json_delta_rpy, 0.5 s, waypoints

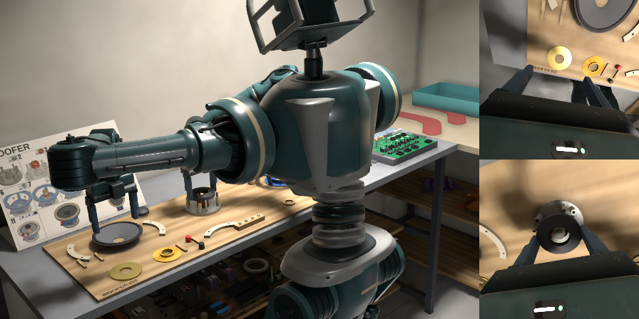R 514 -7 68, 1 0 -100, 0 -100 0, 79. L 363 359 156, 0 0 -100, 0 -100 0, 96. Base. Camera -816 885 776, 73 -58 -36, -63 -77 -6

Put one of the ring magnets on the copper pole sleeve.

{"right": {"position": {"x": -0.2, "y": 0.2, "z": -32.4}, "rotation": {"roll": 0.0, "pitch": -0.1, "yaw": 0.0}, "grip": 0.63}, "left": {"position": {"x": -0.3, "y": -0.1, "z": 0.3}}, "base": {"forward": -0.1, "left": 0.0, "turn_left": 0.0}}
